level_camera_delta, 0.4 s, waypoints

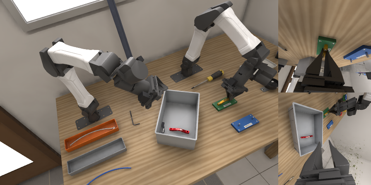R 20 494 450, 74 67 4, 67 -74 5, 26. L 348 713 549, -44 88 -19, 39 -1 -92, 9. Camera 744, -11 74 67, 99 15 0

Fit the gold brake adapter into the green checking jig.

R500500500 L500504500500500500517
